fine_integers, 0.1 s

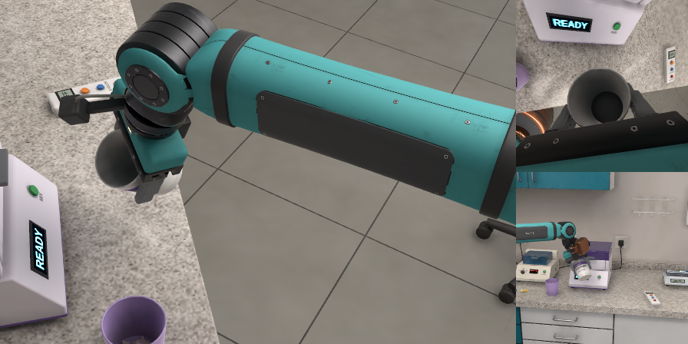R 551 477 158, 34 17 -92, 90 21 38, 70. Camera -53 525 719, 69 -24 -68, -26 -96 7
55132,47682,15807,18023,23050,5306,7005

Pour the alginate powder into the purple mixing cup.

57660,47467,15343,20446,22693,6222,6037
